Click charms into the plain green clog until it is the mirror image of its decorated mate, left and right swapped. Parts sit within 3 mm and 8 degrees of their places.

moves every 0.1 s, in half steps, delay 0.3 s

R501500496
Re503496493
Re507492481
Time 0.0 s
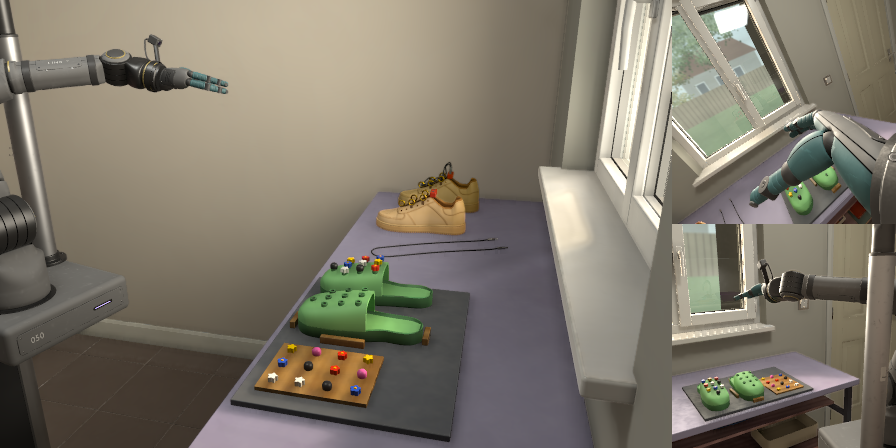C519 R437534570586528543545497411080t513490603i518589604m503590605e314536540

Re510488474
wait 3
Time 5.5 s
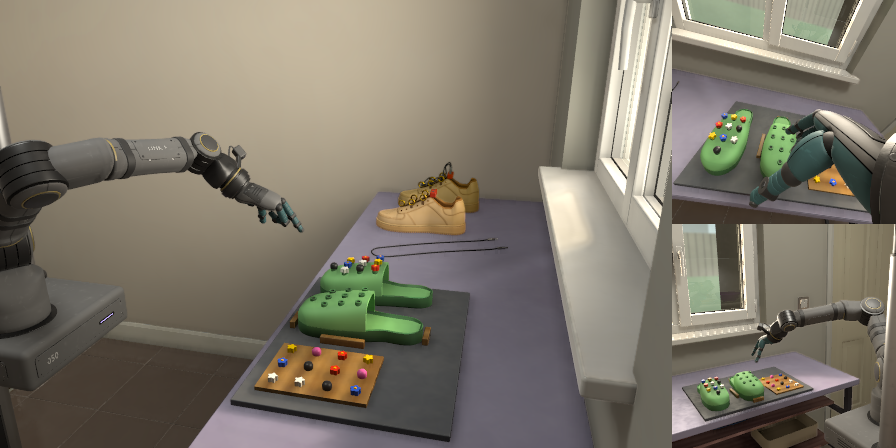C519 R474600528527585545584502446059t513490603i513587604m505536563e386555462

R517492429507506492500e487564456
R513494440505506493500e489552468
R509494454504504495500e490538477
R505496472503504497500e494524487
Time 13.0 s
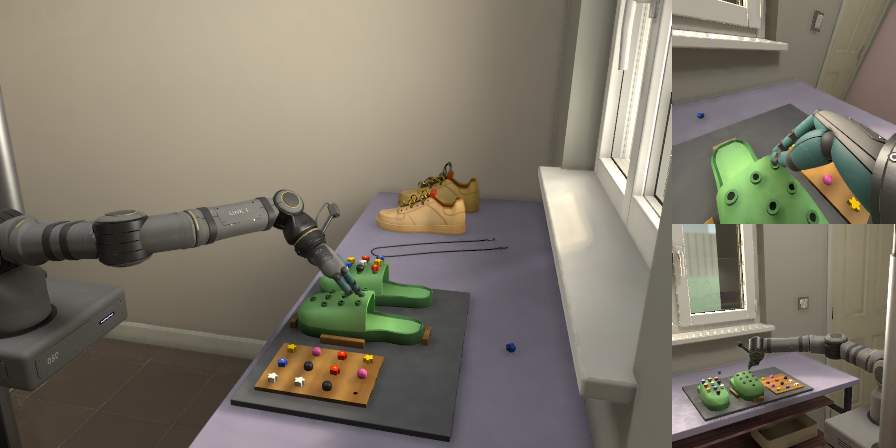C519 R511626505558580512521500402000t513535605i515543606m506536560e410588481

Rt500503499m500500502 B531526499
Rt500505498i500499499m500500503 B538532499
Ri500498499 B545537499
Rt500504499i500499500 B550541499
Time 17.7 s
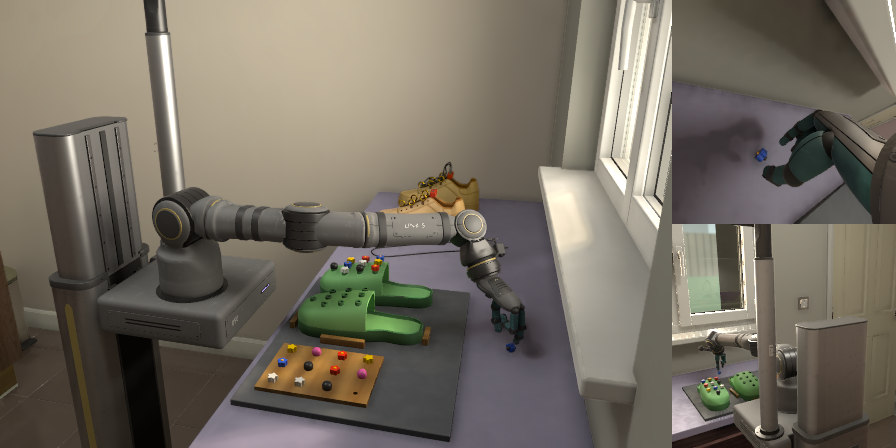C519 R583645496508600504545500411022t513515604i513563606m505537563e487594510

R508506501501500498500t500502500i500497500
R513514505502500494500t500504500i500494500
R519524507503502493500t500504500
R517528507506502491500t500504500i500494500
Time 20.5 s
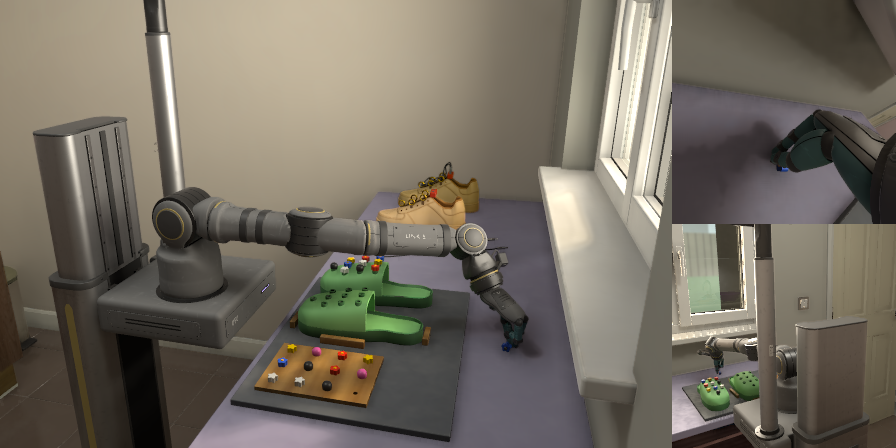C519 R587651498514599507545500411000t512534605i515541605m505537558e488598514

R499484502485464518500i499510499
R497484501484464519500
R496486500485462518500
R496486500484462519500
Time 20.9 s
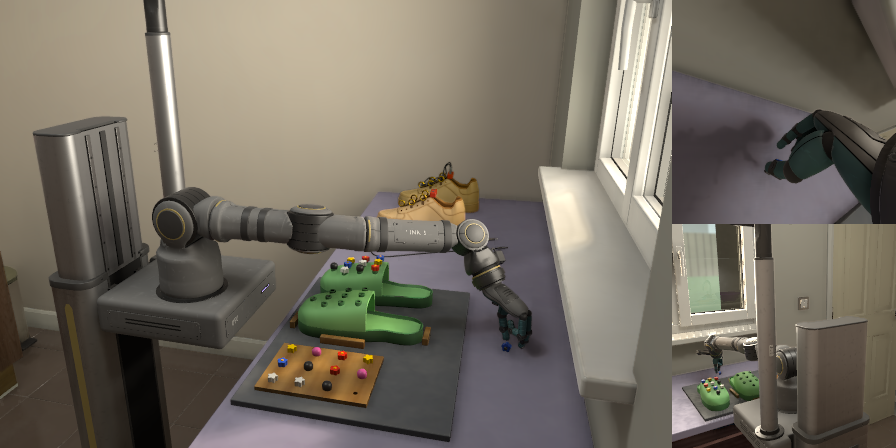C519 R587649498506600502558498418017t513518605i513559606m505537562e489597517

R492488499483462517500
R489490500485468518500
R487492499488472515500
R490494498492480510500
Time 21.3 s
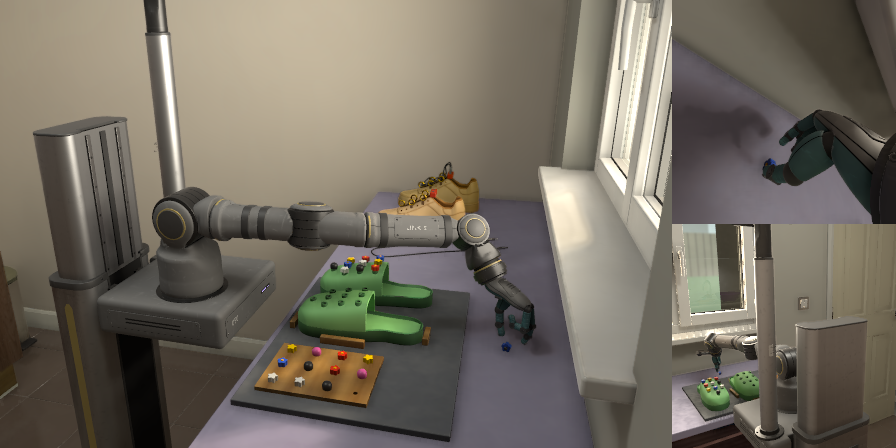C519 R587647498496600492574498433021t513516605i513563606m505537562e489596516

hold
R496498499
hold
hold
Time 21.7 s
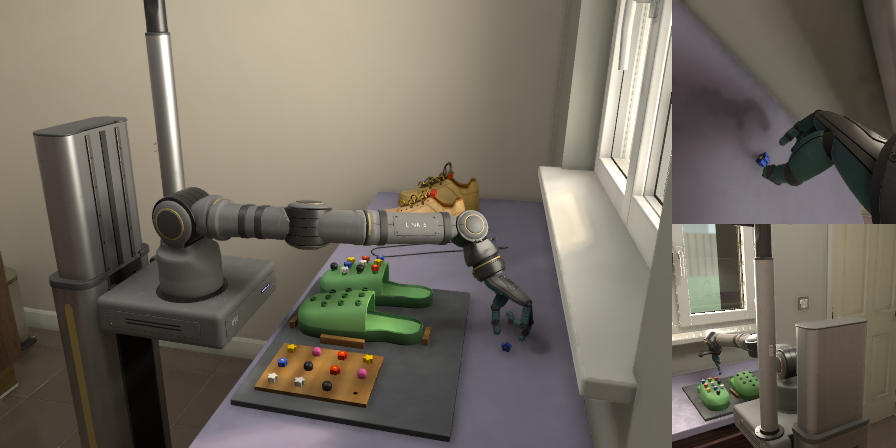C519 R585645498490598483585500447022t513515605i513563606m505537562e488594513

R498502499
R500514500497502501500
R500528500494504504500
R502536501
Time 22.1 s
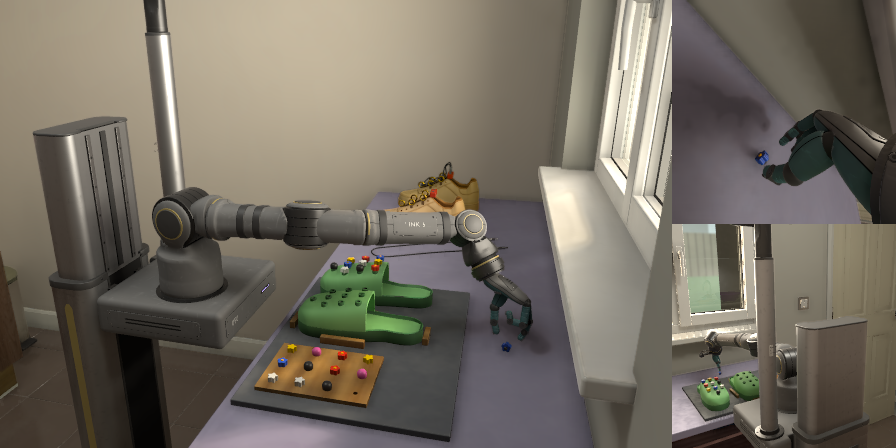C519 R585645498490598482586500449022t513515605i513563606m505537562e487594511

R500532500494504504500
R501522498
hold
hold
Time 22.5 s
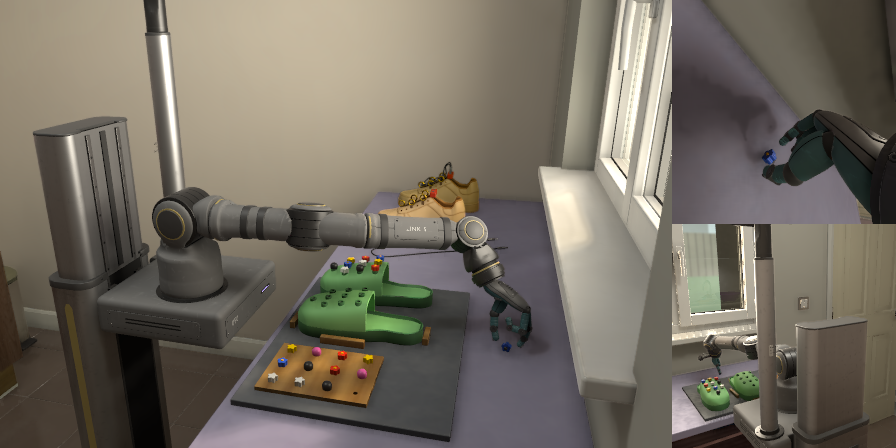C519 R585650498488597480585500447022t513515605i513563606m505537562e488596515

hold
hold
Rt500507500i500494500
hold
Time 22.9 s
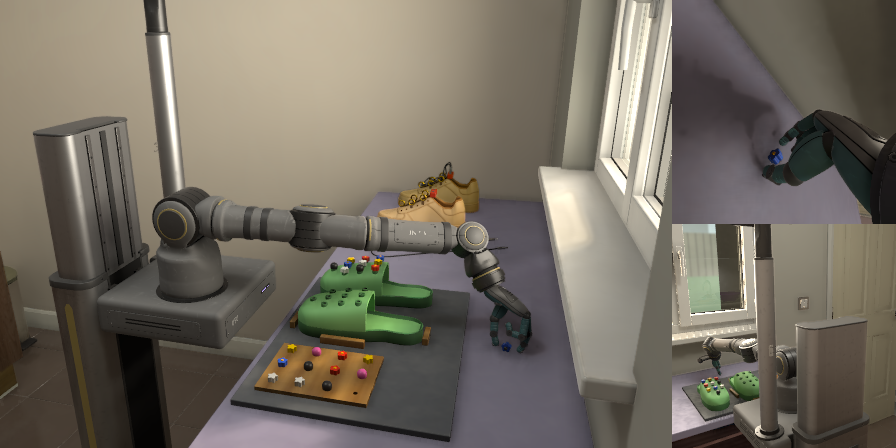C519 R585652498487597479585500447022t513515605i513563606m505537562e489598520

Ri500494500
Rt500505500i500494500
Rt500505500i500494500
Ri500494500
Rt500505500i501494500
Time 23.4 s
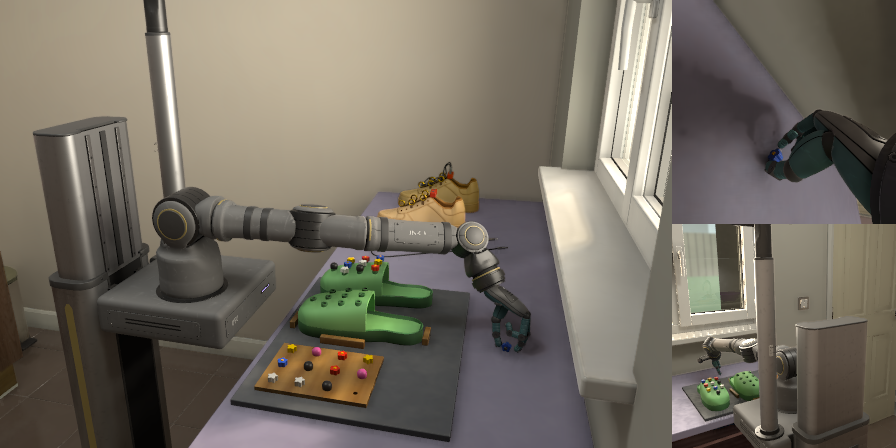C519 R585652498487597479585500447012t513522605i513557606m505537562e489598520

Rt500502499i500496499
Rt500507498i501493498m500500499
R498500499t500509497i501491496m500500497
Ri501492497
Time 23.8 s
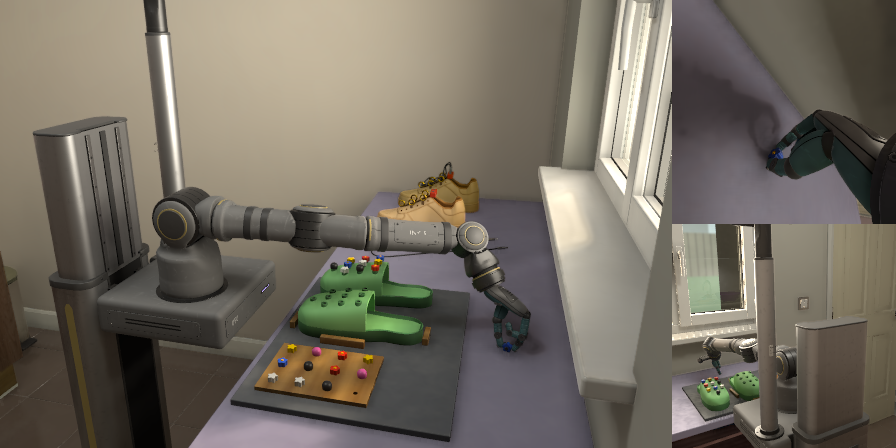C519 R585652498487597479585500447007t513525605i513553606m505537562e489598520

Rt501510497i501491497m500500497
Rm500500497
Rt501509498
hold
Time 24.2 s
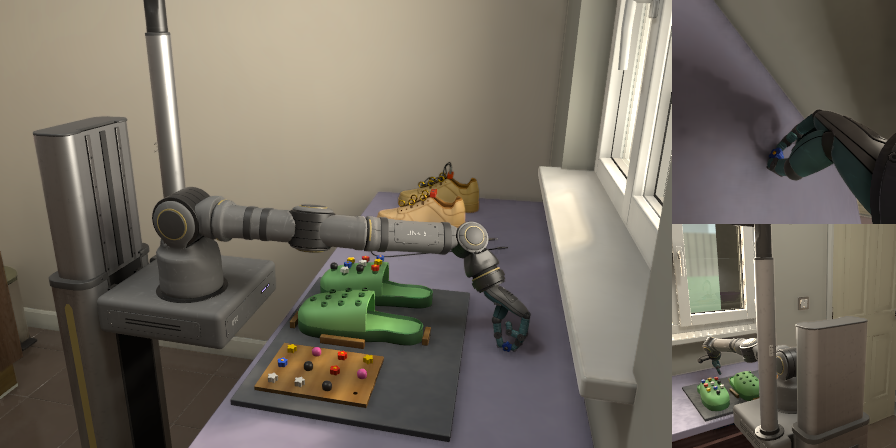C519 R585652498487597479585500447006t513525604i513551605m506537559e489598519

Rm500500497
hold
hold
R500486500505502498500m500500498
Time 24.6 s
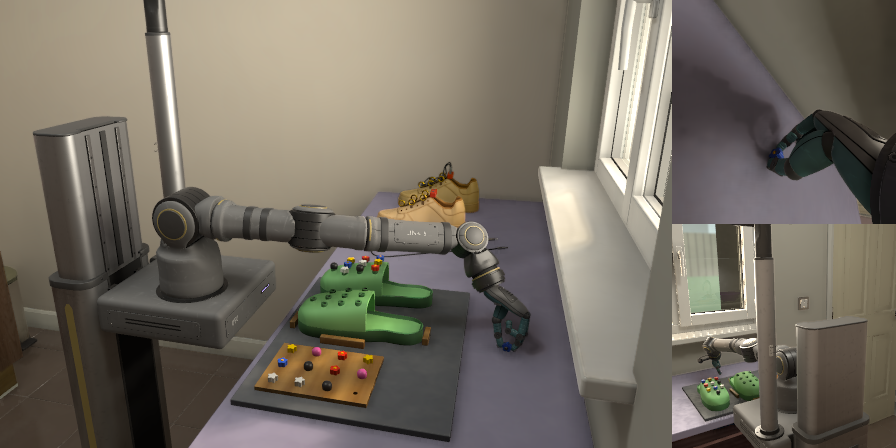C519 R585652498487597479585500447006t513526605i513551605m506537557e489598519

R499476497509506493500
R498468495517510485500
R495470491524514477500
R495472491528516472500e467486408
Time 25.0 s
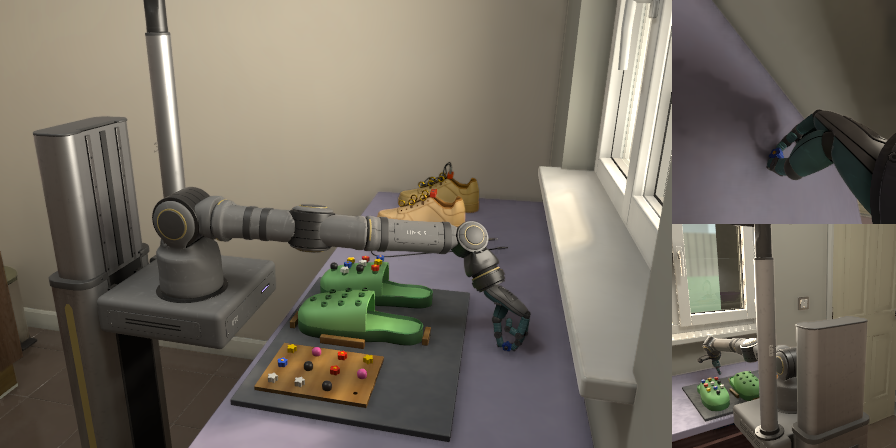C519 R585651498487597480584500446006t513525605i513551605m506537554e489598519

R494474489529518469500e464498411
R494474489529518469500e462500423
R492476486529518469500e461500429
R491478484529516469500e461496435
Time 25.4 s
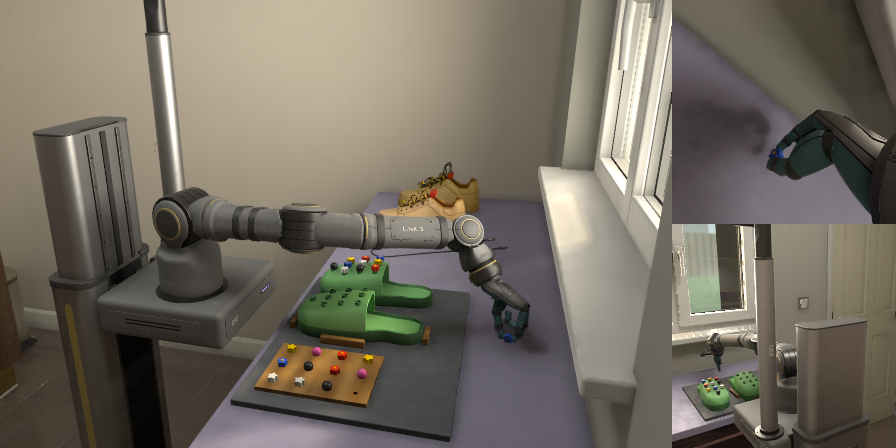C519 R585646498498600493580497439006t513525605i513551605m506537553e486593507

R492478482531516471500e459504441
R493480480529516469500
R490482481531516469500
R490486481529518469500
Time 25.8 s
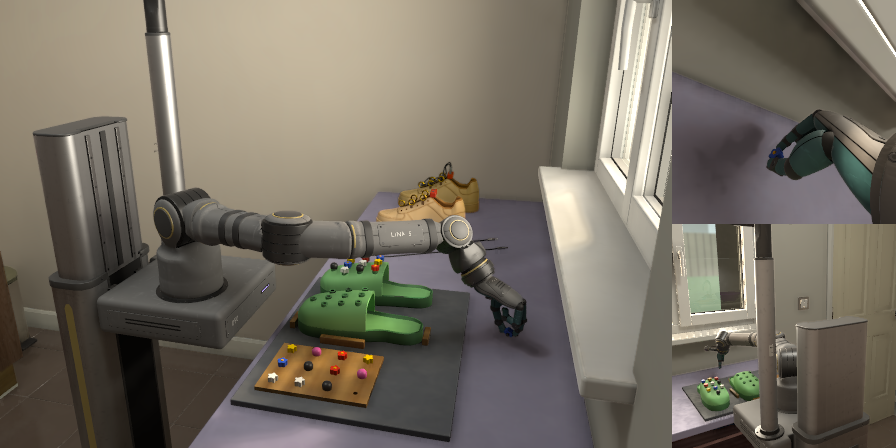C519 R584642496517598510572495431006t513525605i513551605m506537553e479594494

R491486479529518470500
R492486477529518470500
R492488477529516470500
R489488479526514472500
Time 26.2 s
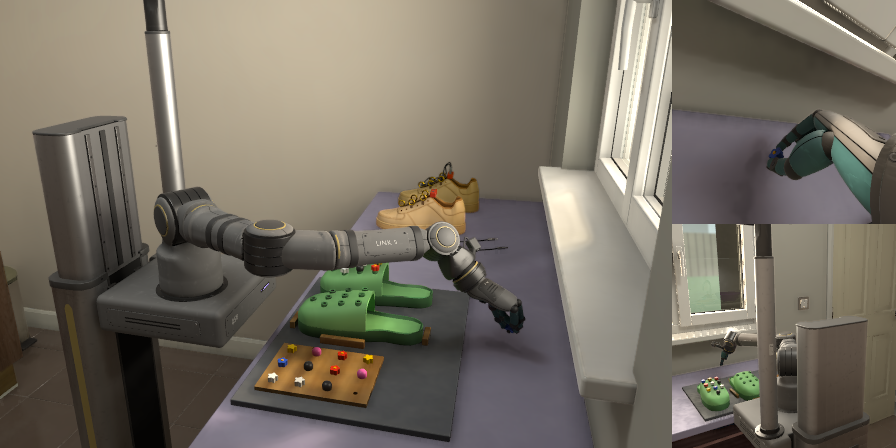C519 R583639493535591524564495423006t513526605i513551605m506537553e472595485

R491488479522512476500
R494490487515508484500
hold
hold
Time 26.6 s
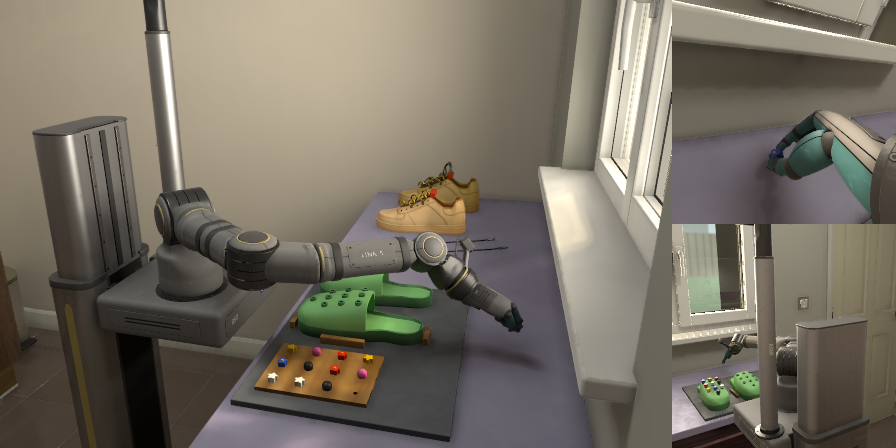C519 R582637490552579534556499417006t513526605i513551605m506537553e466598479

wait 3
R500502500
hold
hold
B498498500
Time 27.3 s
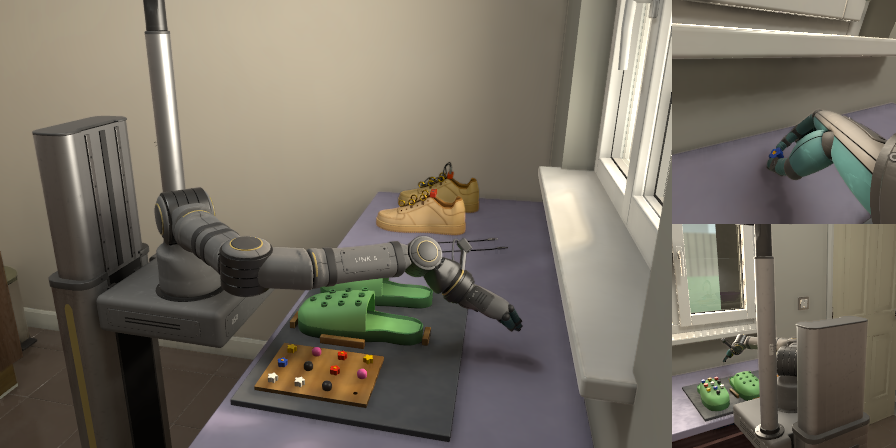C519 R582636489557574536554500416006t513526605i513551605m506537553e463600477

B492493500
B483486500
B473478501
B465471501
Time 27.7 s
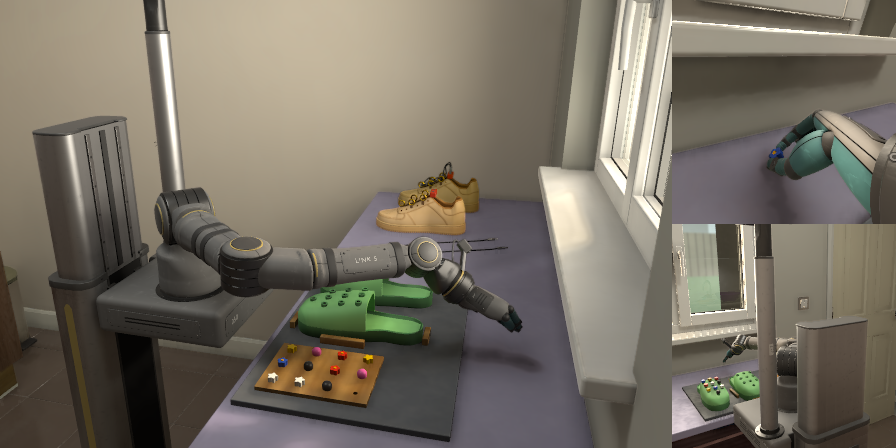C519 R582636489557574536554500416006t513526605i513551605m506537553e463600477

B458465501
B452460501
B448457502
B445455502
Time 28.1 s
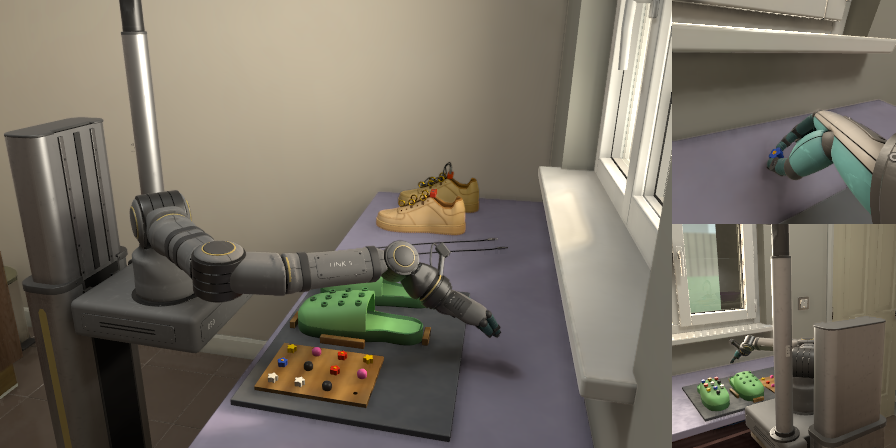C519 R569636483556574536554500416006t513526605i513551605m506537553e452600472

B445454501
B445454501
B448457501
B452461501
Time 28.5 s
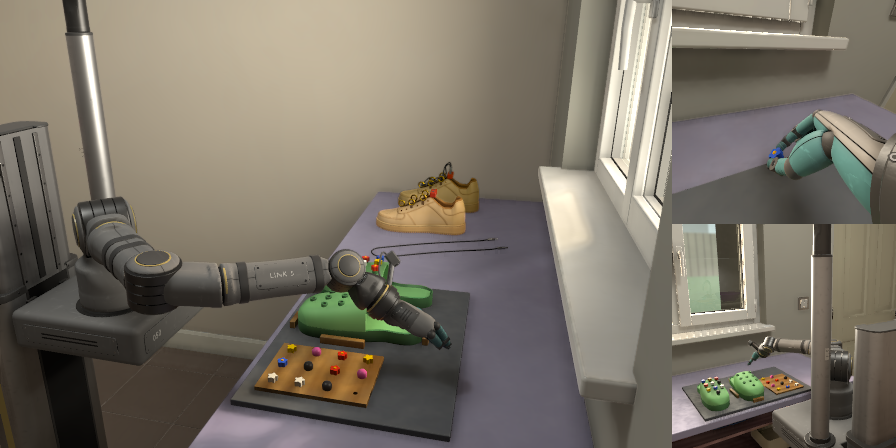C519 R544636473556574536554500416006t513526605i513551605m506537553e428600462

B458465501
B465471501
B473478501
B483486500
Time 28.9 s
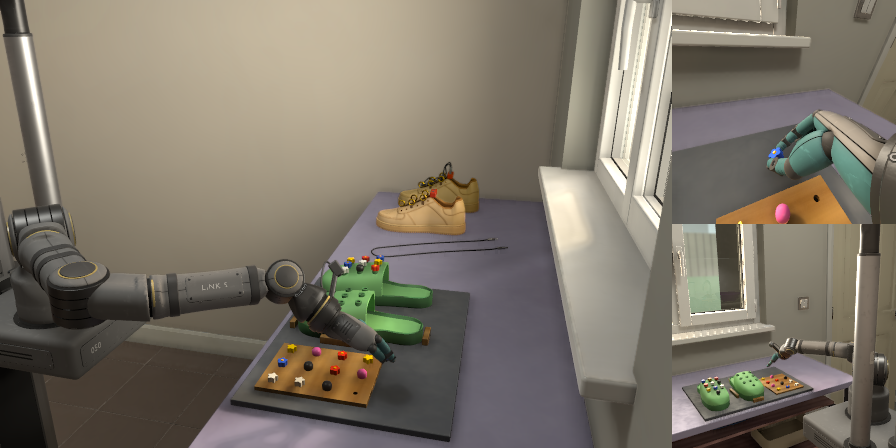C519 R519636463556574536554500416006t513526605i513551605m506537553e403600451

B492493500
hold
hold
hold
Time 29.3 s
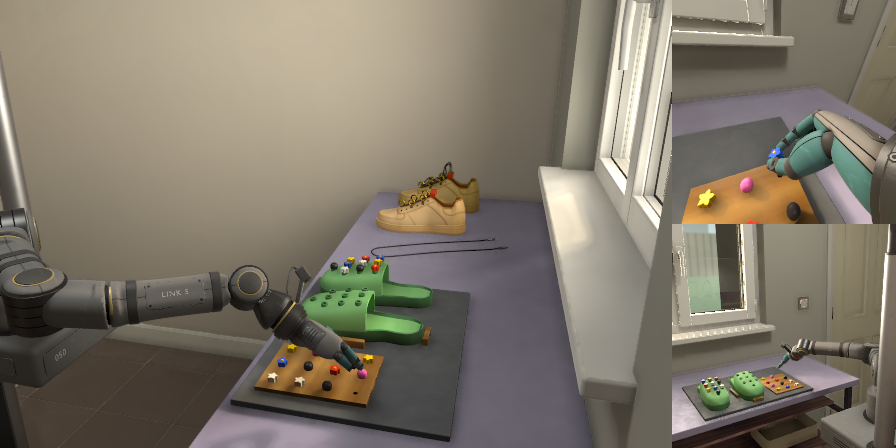C519 R508636458556574536554500416006t513526605i513551605m506537553e389600446

hold
R499510497506496491500
R498522495513492484500
R497532492519490473500
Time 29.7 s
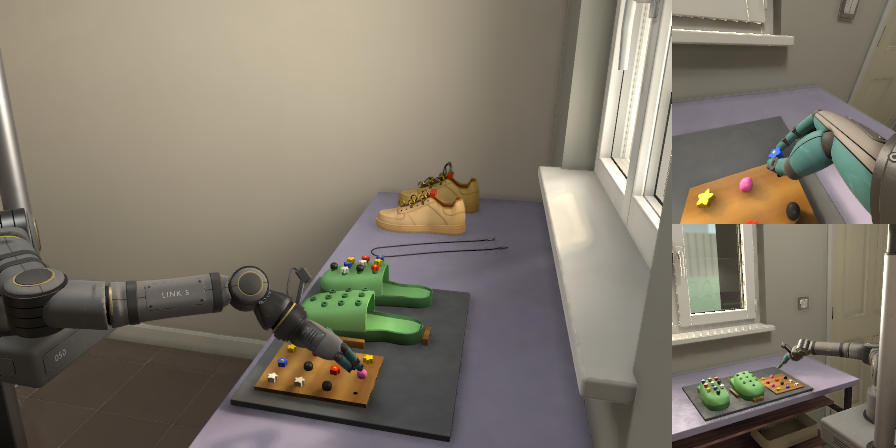C519 R508636458556574536554500416006t513526605i513551605m506537553e389600445

R497534492522488470500e468546488
R498534493523488468500e469544492
R498534493523486468500e475544497
R498532493521488474500e482542502
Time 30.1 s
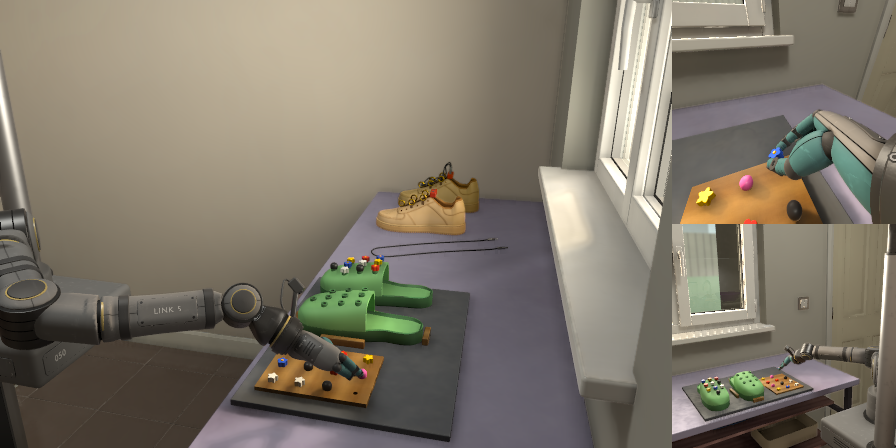C519 R508639458561566544558500418006t513526605i513551605m506537553e386604444

R498528495517492479500e485540505
R497516497510496487500
R498508499
hold
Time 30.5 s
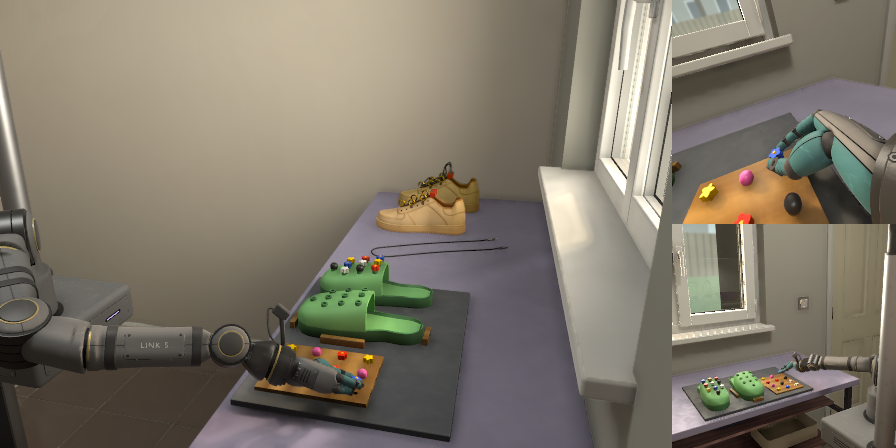C519 R508644457567548556564500423006t513526605i513551605m506537553e382612443

hold
R501502498
R501504498t501510497i501492498m500501499
R501508498
R502510501
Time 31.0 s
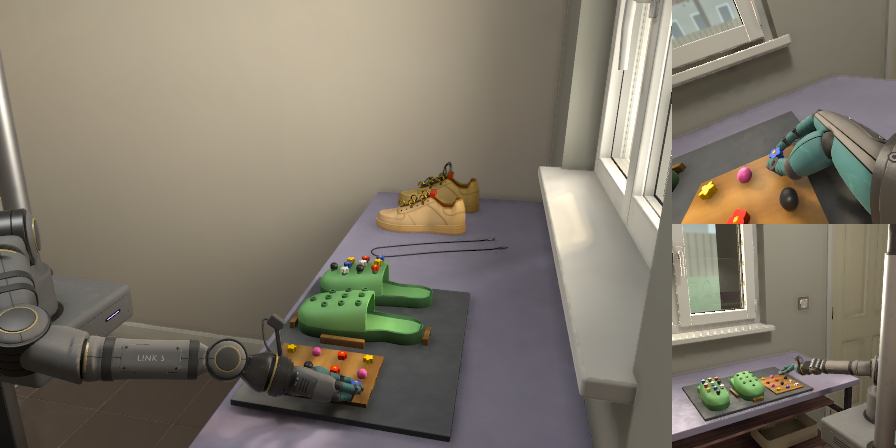C519 R508646457569543558565500424006t513526605i513551605m506537553e381615444

R500510500
R500508500
hold
hold
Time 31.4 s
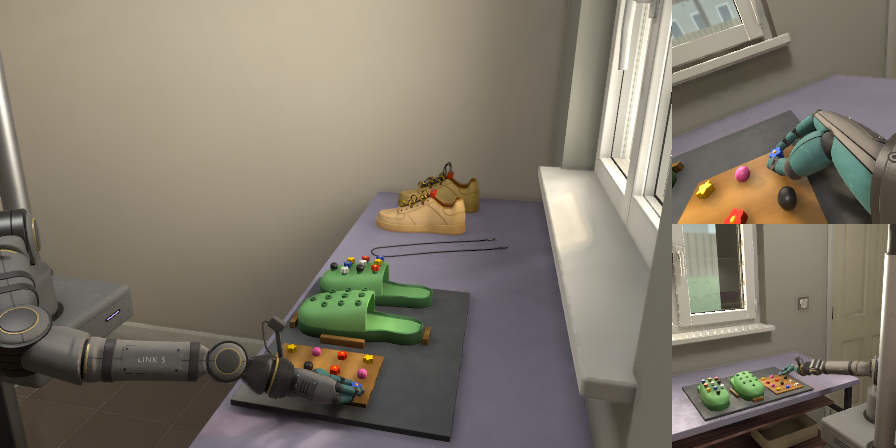C519 R508647457569544558565500424006t513526604i513552606m506538553e381616444

hold
Rt501505499i501495499
Rt499500500i500499500
Rt500499500i500501500
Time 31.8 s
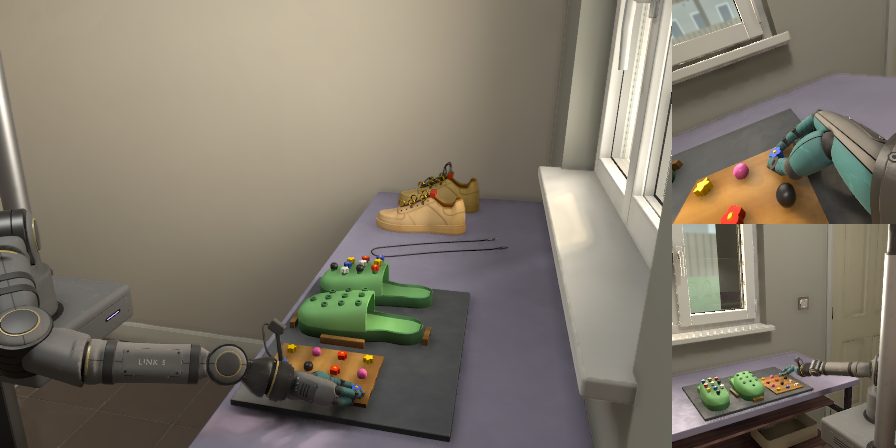C519 R508648457569544558565500424006t513526604i513552606m506538552e381616444

Rt500498500i500502500
Rt500498500i500502500
Rt500497500i500503500
Rt500492500i500508500m500499504
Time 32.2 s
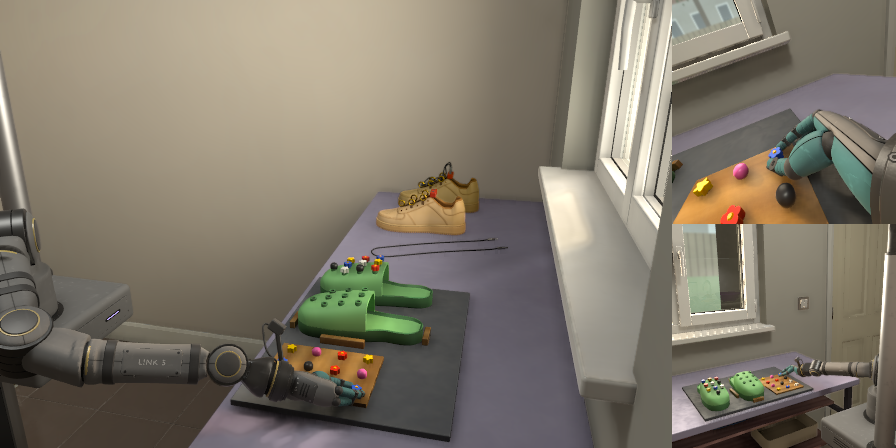C519 R508648457569544558565500424008t513525605i513553606m506538552e381616444

Rt500491500i500509500m500499505
hold
Rm500500505
Rm499500505
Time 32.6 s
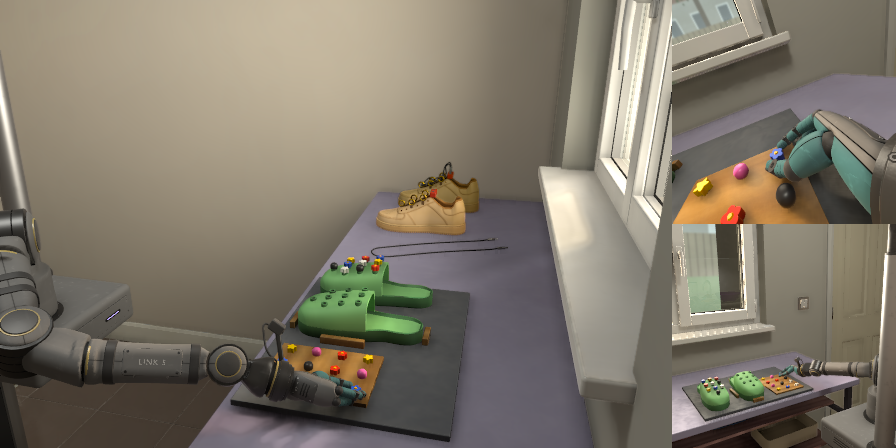C519 R508648457569544558565500424013t513522605i513557606m506538553e381616444

hold
Ri500500499
Rm500500501
R500498500
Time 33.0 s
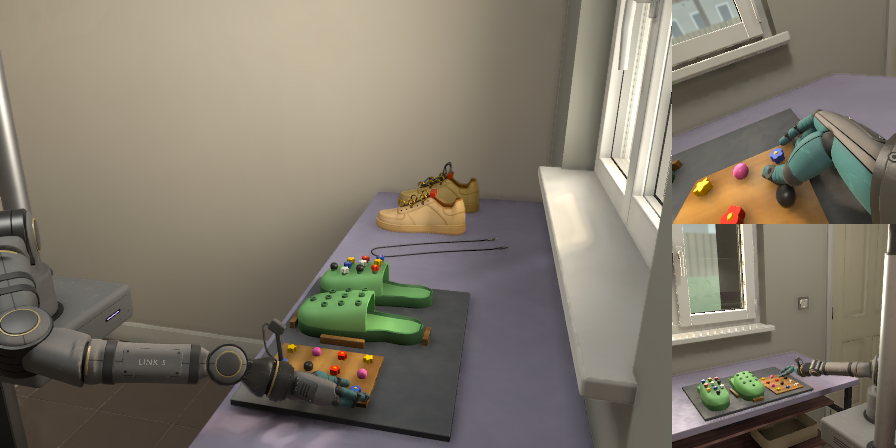C519 R508648457569544558565500424022t513515605i513564606m506537560e381616444

hold
R500490500
R500476500t500501500
R500468500498506506500
R499470504495518513500e501486496
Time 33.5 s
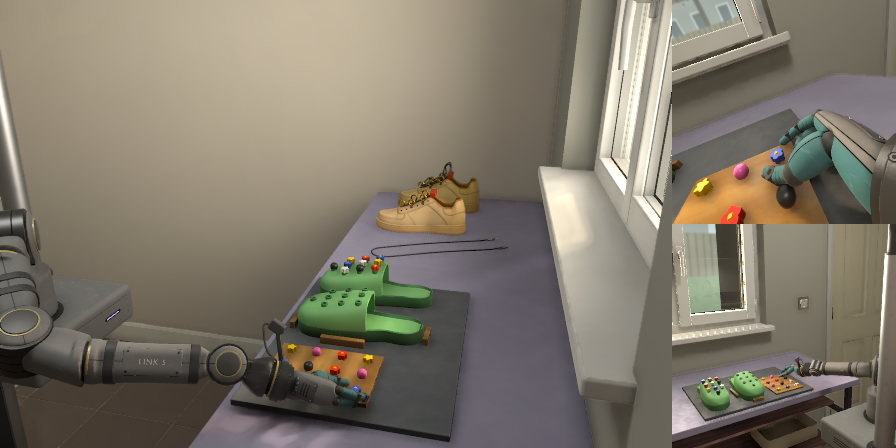C519 R508648457569544558565500424023t513515605i513563605m505537562e381616444

R496476505491530522500e510476497
R493478506491538524500e520456497
R492482503490540526500e528442500
R490484503490542526500e536440508
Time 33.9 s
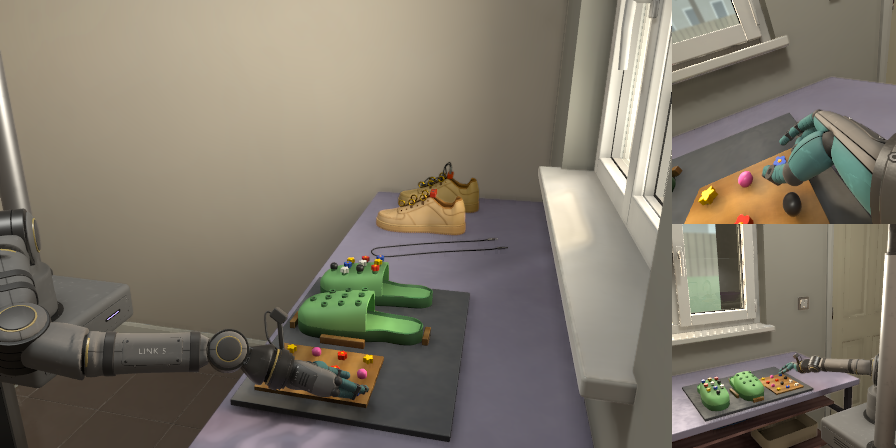C519 R508644457570547554560501420022t513515605i513563605m505537562e381614443

R490488505490542526500
R487490506489542528500
R487492506489540528500
R487494506491540529500
